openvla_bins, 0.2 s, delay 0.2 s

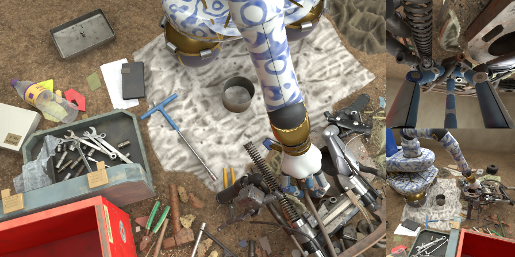R 276 144 809, 38 71 59, 91 -42 -8, 20, tips 0 -22 147, 13 7 147, -15 9 147. Camera 991, -3 -38 -93

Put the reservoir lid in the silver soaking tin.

126 123 122 128 128 128 105 128 128 128 128 128 128 128 128 128
